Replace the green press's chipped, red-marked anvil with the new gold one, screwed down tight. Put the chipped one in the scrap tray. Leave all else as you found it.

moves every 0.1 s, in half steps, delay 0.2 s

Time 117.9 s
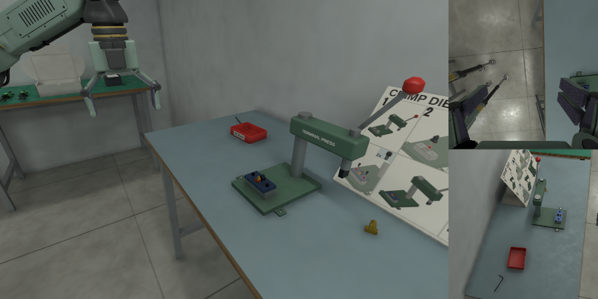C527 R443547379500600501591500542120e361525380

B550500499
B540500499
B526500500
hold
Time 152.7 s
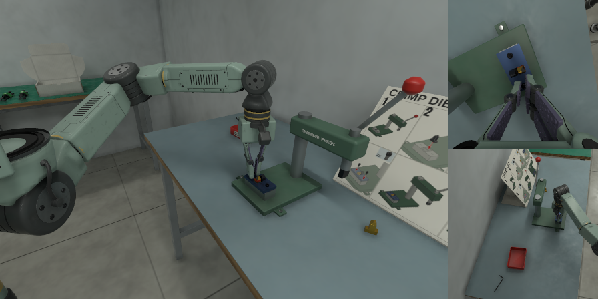C527 R517591385500600500402500479007e431538411

hold
R500500500500508500507
R500500500500546500500
R500500500500588500500
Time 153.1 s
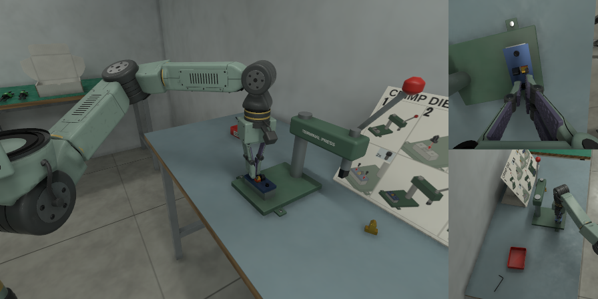C527 R517591385500600500405500468007e431537411

R500502497500608500500
R501502498500610500500
R498500499500614500500
R498500499500612500500
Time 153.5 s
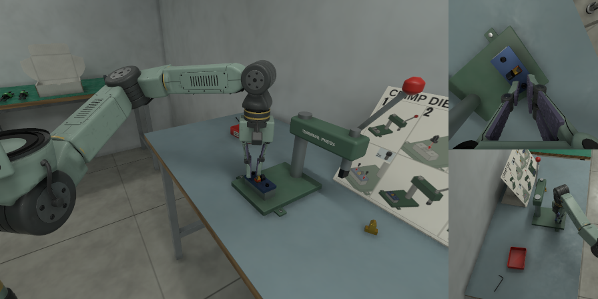C527 R517591385500600500402500521014e432542412

R498500499500614500500
R500500500502614501493
R500502500502614501500
R500500500500596500500
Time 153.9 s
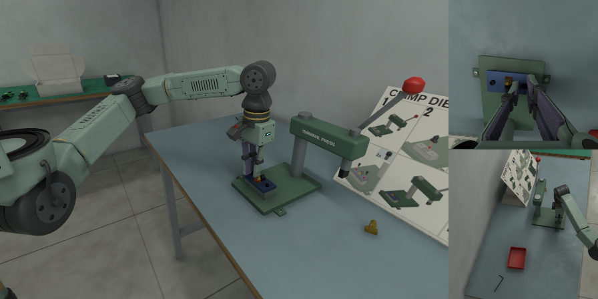C527 R517591385500600500450500587014e433549414

R500500500500520500500e492480497
R500500500500436500500e483442490
R500500500500396500497
R502500501500386500500
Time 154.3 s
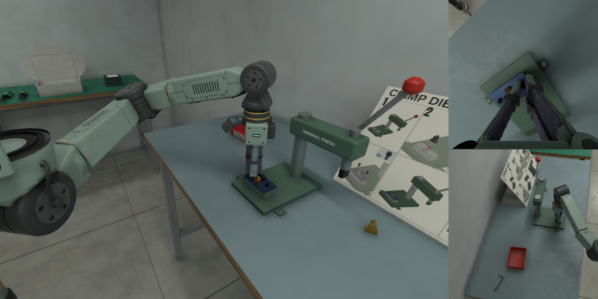C527 R517591385500600500504500600007e434550414

R502500501500384500500e495484497
R502500501500386500500
R502500501500386500500
R502500501500388500500
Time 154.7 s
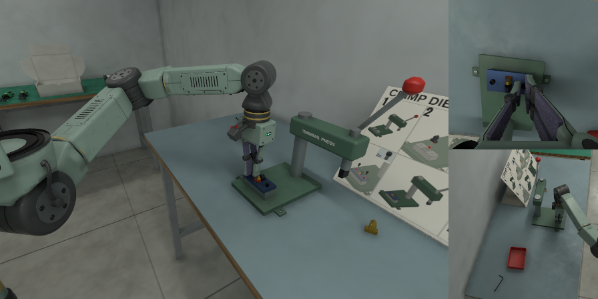C527 R517591385500600500431500573006e432542412

R500500503500388500500e495480494
R499500502500400500508
R500500500500480500500
R500500500500564500500
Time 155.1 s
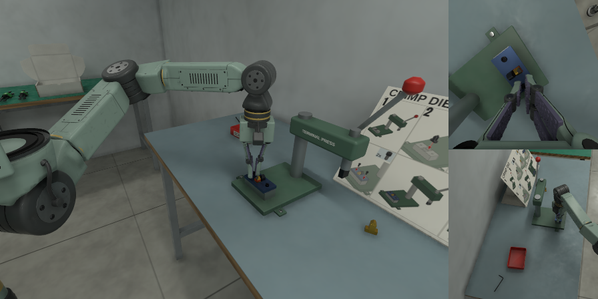C527 R517591385500600500400500497006e431537411

R500500500500604500500
R498500499500612500500
R500500497501614498500
R500502497500614500500
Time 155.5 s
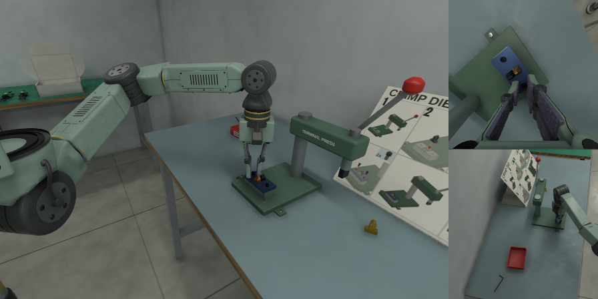C527 R517591385500600500402500521014e431540412

R500502500502614501500
R500500500502612501492
R499500502500612500500
R498500499500596500500
